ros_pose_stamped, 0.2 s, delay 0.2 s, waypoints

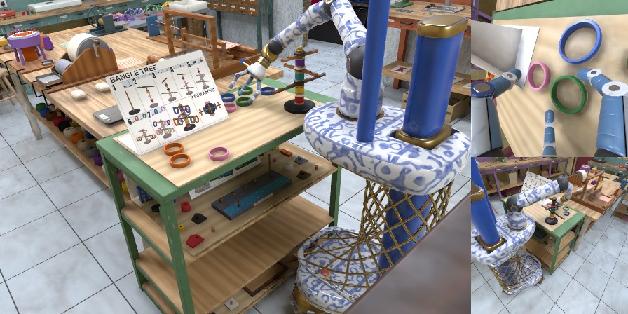R 627 52 912, 20 69 -70, -20 -67 -72, 100, tips 0 -58 147, 50 29 147, -50 29 147. Base. Camera -625 1105 1560, 67 -53 -51, -65 -75 -7
pose: {position: {x: 0.6267, y: 0.0523, z: 0.9120}, orientation: {x: -0.912, y: 0.130, z: -0.054, w: 0.386}}
gripper: {position: 0.0996}
thumb: {thumb_x: 0.0000, thumb_y: -0.0578, thumb_z: 0.1466}
index: {index_x: 0.0499, index_y: 0.0287, index_z: 0.1466}
middle: {middle_x: -0.0501, middle_y: 0.0292, middle_z: 0.1469}
base: {forward: 0.0000, left: 0.0000, turn_left: 0.000}

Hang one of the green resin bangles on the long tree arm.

pose: {position: {x: 0.6268, y: 0.0523, z: 0.8967}, orientation: {x: -0.914, y: 0.132, z: -0.054, w: 0.379}}
gripper: {position: 0.0999}
thumb: {thumb_x: 0.0000, thumb_y: -0.0580, thumb_z: 0.1466}
index: {index_x: 0.0492, index_y: 0.0283, index_z: 0.1464}
middle: {middle_x: -0.0502, middle_y: 0.0294, middle_z: 0.1469}
base: {forward: 0.0000, left: -0.0001, turn_left: 0.000}
